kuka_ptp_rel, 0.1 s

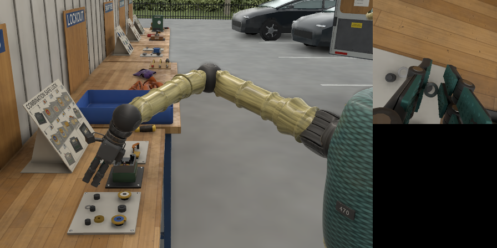R joints -52 107 -129 112 72 70 64, 743 -518 85, 45 -21 -87, -40 -91 1, 21. Torso joints 546. Base. Camera 961 609 660, -41 -85 -33, -90 43 2

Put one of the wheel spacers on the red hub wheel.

PTP_REL {A1 1.57, A2 -2.48, A3 0.40, A4 0.76, A5 0.72, A6 1.60, A7 -2.14}
GRIP(15.7)
